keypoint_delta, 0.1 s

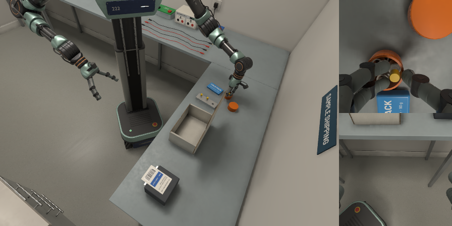R -273 692 647, 67 67 -32, -44 0 -90, 126, tips 0 -75 146, 12 74 147, -12 74 147. L 452 835 786, 0 100 0, -74 0 -67, 14, tips 0 16 146, 12 -15 147, -12 -15 147. Base. Camera 882, 6 81 59, 100 -7 0

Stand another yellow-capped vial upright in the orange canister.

R500500500500500500500500500 L498482499497500496504500503t500502500i500497500m500497500
